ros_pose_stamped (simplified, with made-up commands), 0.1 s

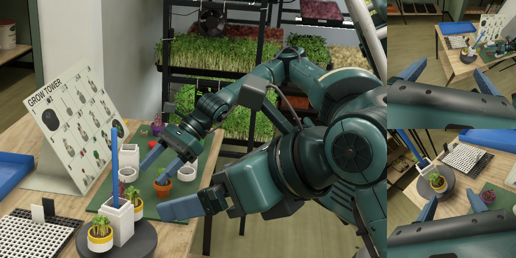R 462 -256 163, 66 43 -61, 55 -84 0, 68. L 384 271 439, 63 -54 -56, -66 -75 0, 110. Base. Camera 424 759 737, -5 -91 -41, -100 3 4
right_pose: {position: {x: 0.4620, y: -0.2557, z: 0.1629}, orientation: {x: -0.861, y: -0.255, z: -0.421, w: 0.126}}
right_gripper: {position: 0.0679}
left_pose: {position: {x: 0.3839, y: 0.2706, z: 0.4392}, orientation: {x: 0.827, y: -0.311, z: 0.440, w: 0.163}}
left_gripper: {position: 0.1100}
base: {forward: 0.0000, left: 0.0000, turn_left: 0.000}

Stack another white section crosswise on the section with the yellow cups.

right_pose: {position: {x: 0.4498, y: -0.3109, z: 0.1619}, orientation: {x: -0.874, y: -0.206, z: -0.427, w: 0.102}}
left_pose: {position: {x: 0.3840, y: 0.2707, z: 0.4391}, orientation: {x: 0.827, y: -0.311, z: 0.440, w: 0.163}}
